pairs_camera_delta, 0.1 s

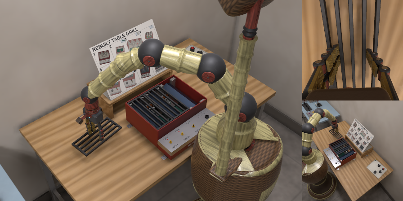R -276 170 1862, 1 71 71, 75 46 -47, 59. Base. Camera 1503, 0 -71 -70

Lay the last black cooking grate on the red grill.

position x=+15 y=-52 z=-40 rotation rx=+0.0 ry=-4.9 rz=-5.0 grip=-10 | base forward=+0 left=+0 turn_left=+0.0
